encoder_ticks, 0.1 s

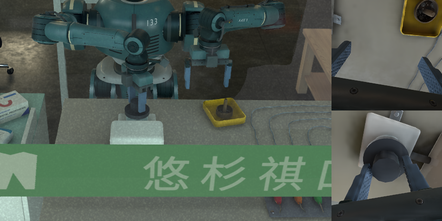R joints 113 10 -95 79 -67 93 -51, 458 12 112, -1 0 -100, 86 50 0, 50. L joints 126 48 -101 100 115 -101 59, 430 225 170, 3 0 -100, -11 99 0, 110. Torso joints 254. Base. Camera 1871 12 1032, -83 5 -56, 4 100 4
3331,2158,965,2952,1281,3106,1470,50,3486,2591,898,3186,3357,903,2714,110,254,0,0,2048

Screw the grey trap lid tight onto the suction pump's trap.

3304,2159,1003,2951,1248,3134,1156,50,3486,2591,898,3186,3357,903,2714,110,254,0,0,2048
